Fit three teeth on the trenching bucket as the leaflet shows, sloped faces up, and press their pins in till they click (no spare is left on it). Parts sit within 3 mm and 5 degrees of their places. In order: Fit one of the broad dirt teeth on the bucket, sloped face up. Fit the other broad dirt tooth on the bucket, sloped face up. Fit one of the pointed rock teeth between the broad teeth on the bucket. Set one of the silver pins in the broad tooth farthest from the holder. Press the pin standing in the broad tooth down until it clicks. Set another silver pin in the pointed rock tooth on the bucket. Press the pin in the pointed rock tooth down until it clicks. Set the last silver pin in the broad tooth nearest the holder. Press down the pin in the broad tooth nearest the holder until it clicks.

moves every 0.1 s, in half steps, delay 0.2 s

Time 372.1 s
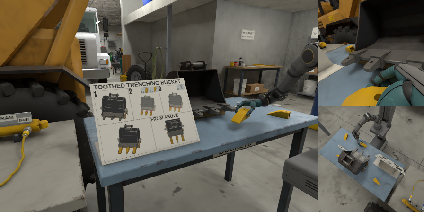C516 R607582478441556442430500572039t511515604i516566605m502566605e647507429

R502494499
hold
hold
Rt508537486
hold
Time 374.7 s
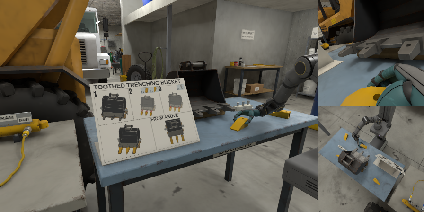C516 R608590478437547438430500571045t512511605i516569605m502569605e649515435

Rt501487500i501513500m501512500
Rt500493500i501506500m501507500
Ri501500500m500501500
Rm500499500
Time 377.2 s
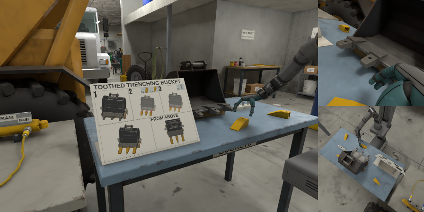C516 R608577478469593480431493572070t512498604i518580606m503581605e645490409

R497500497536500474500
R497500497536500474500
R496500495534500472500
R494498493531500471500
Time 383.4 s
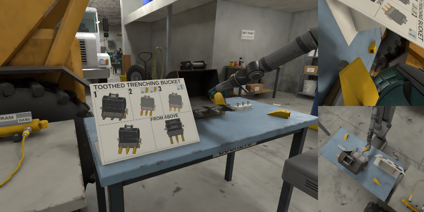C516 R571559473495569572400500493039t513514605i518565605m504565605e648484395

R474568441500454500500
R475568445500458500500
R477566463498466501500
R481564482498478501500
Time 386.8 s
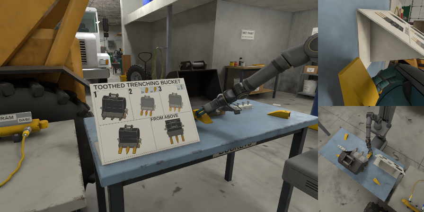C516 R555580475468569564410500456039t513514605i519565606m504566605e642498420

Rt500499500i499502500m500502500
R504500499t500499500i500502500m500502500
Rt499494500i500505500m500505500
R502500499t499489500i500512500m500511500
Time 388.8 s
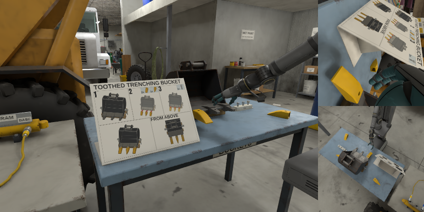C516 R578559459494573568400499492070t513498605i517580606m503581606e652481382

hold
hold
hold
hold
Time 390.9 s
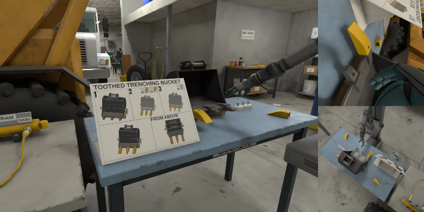C516 R601557487497574567400500497070t513498605i517580606m503581606e672481407

hold
hold
hold
R501500502
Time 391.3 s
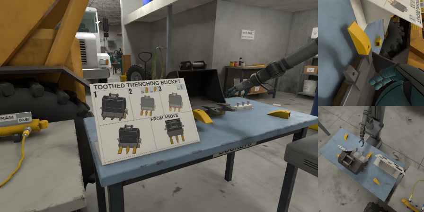C516 R601557486498574568400500497070t513498605i517580606m503581606e672481407

hold
hold
R519502509498516501500
R538506519496532501500
R550508524494544500500
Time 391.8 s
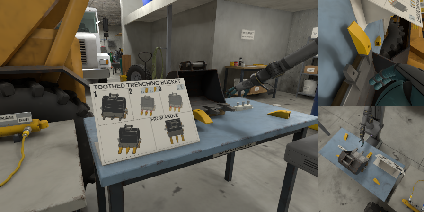C516 R601557486498574568400500497070t513498605i517580606m503581606e672481407

R552508525492546500500
R552508525492546502500
R552508525492546502500
R552508525494548502500
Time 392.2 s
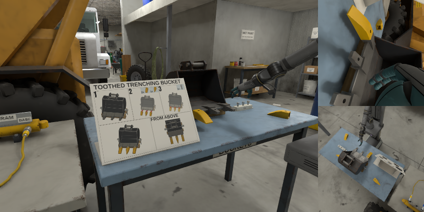C516 R610559490515576563403500523070t513498605i517580606m503581606e672481405

R551508526494548502500
R553508527495546504500
R553508527495546504500
R555508527495546504500
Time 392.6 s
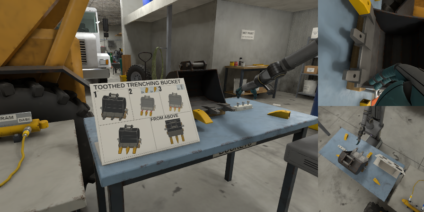C516 R620561494531579553414500551070t513498605i517580606m503581606e672481407

R553508527495546504500
R553508527495546505500
R555510527497546505500
R555508527497546505500
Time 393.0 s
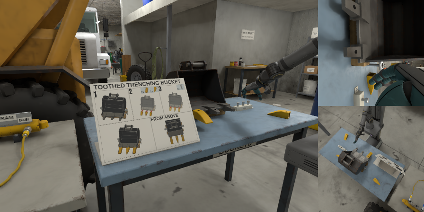C516 R630562499542582539432500573070t513498605i517580606m503581606e672481411

R555508527497546505500
R555508528497546505500
R555508528497546505500
R555508527498546507500
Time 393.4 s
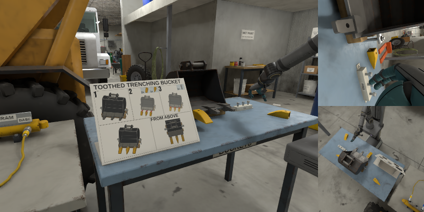C516 R642564503549584522460500592070t513498605i517580606m503581606e672482417

R557508526498546507500
R557508526500546506500
R557508528500546506500
R557508528500546506500
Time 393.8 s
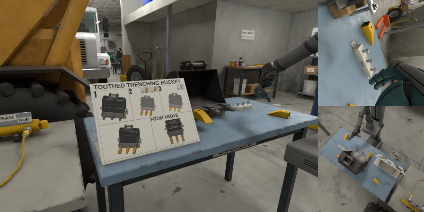C516 R652566508549587506488500599070t513498605i517580606m503581606e672483423

R557508526500546506500
R557508526502546506500e497512534
R557508526502546506500
R557508526502544506500
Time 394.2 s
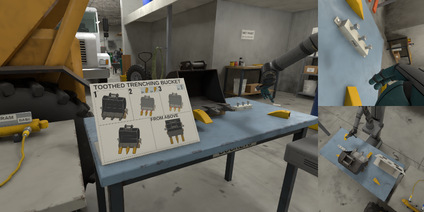C516 R662568512545589492518500598070t513498605i517580606m503581606e672486430

R557510526502544506500
R559510525504546505500
R559508525504546505500
R558508524504546505500
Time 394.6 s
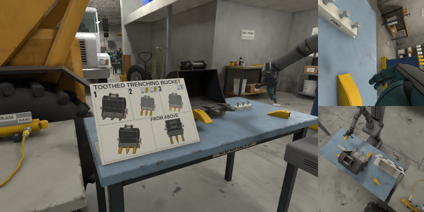C516 R671569516539590482541500591070t513498605i517580606m503581606e672489437

R556510522504544505500
R550520517505536505500
R541530512505528503500
R526524505502516501500
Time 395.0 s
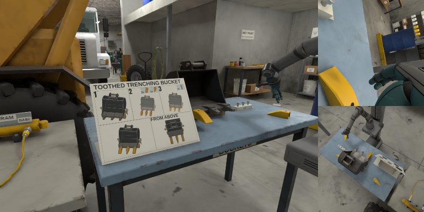C516 R681571520529592474566500575070t513498605i517580606m503581606e674493444

hold
hold
hold
R501524502t500502500m500498500
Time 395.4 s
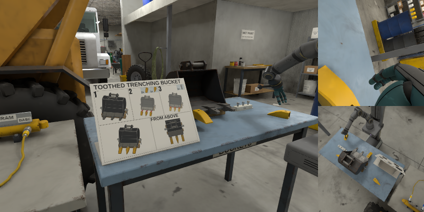C516 R685575521526593473573500569070t513498605i517580606m503581606e674494446

R502548506t500504500i500497500m500496500
R502562508m500495500
R500560508t500503500m500496500
R502556506t500503500i500498500m500495500
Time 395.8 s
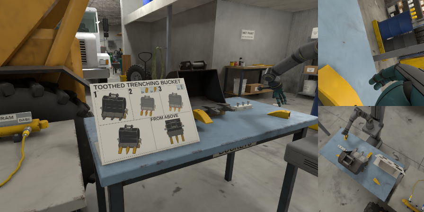C516 R685580521526593473573500569065t513501605i517579606m503578606e674497449

R502552506t500503500i500498500m500495500
R501536504t500503500i500498500m500495500
Rt500503500i500498500m500495500
Rt500503500i500498500m500495500
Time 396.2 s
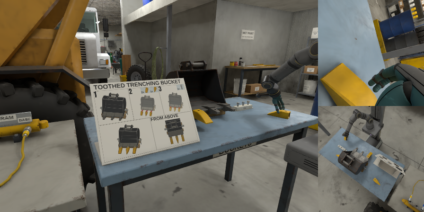C516 R686590522526593473573500569058t513504605i517576606m503573606e673501453

Rt500503500i501498500m500495500
Rt500503500i501497500m500495500
Rt500504500m500494500
Ri500497500m500500499
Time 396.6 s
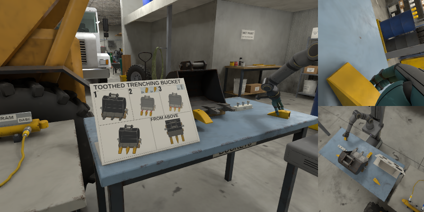C516 R686591522526593473573500569051t513507605i518574606m503567606e673501453

Rt500504500i500497500
Rt500504500
Rt500504500i500497500
Rt500499499i500496499
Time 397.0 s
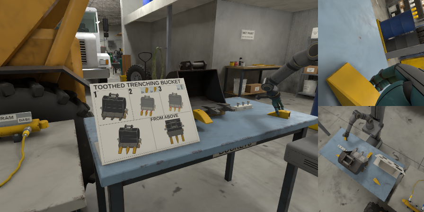C516 R686591522526593473573500569046t513511605i518571606m503567605e673501453

hold
Rt500499500i500495500
Rt500507500m500498500
Rt501522496i499487498m500493499
Rt503534490i499479495m500489498
Rt503537487i499476493m500488497
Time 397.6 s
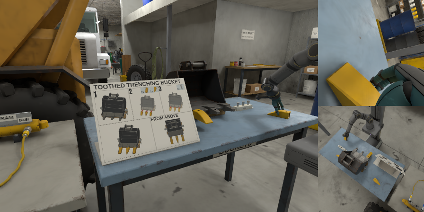C516 R686591522526593473573500569042t513512605i518566606m503567605e673501453

Rt503537487i499474493m501486497
Ri499474492
hold
Rt504537486m500486496
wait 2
R500468500500498500500
R498440499500496500500
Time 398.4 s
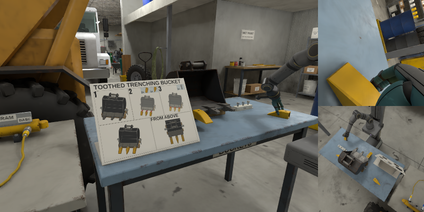C516 R686591522526593473573500569039t513514604i517565605m503566605e673501453

R488424495502488499500
R478426487500478500500
R467438484500466500500
R462450481500460500500t501537486m501487496
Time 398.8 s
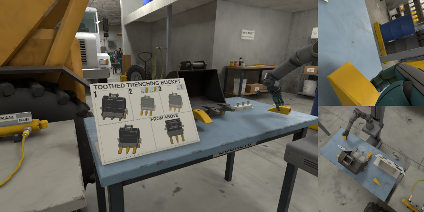C516 R684581521527593475568500574039t515514605i517565605m503565605e673495447

R461458478500456500500
R460462476500456500500
R460462476500456500500
R459462478500456500500
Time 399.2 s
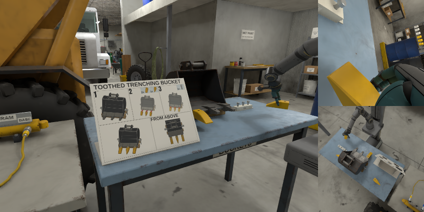C516 R677574518533593483546500589039t515514605i517565605m503565605e673489437

R459460478500456500500t500537486
R461460478500456500500
R460462476500456500500
R460462476500456500500
